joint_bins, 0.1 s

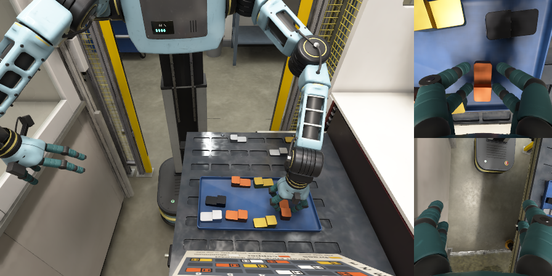R joints 109 -11 136 72 52 80 45, 490 -325 235, -27 21 -94, -2 97 23, 112, tips 19 -66 131, 19 66 131, -19 66 131, -19 -66 131. L joints 63 36 -91 54 -98 68 101, 534 304 44, -7 1 -100, 17 99 0, 36, tips 19 27 131, 19 -26 131, -19 -24 131, -19 23 131. Torso joints 811. Base. Camera 910 37 721, -71 5 -70, 8 100 -1

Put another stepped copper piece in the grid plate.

128 128 128 128 128 128 128 255 128 128 128 128 128 128 128 128 128 128 128 128 128 128 128 128 128 128 128 84 128 128 128 128 128 128 128 134 126 128 123 126 128 128 128 128
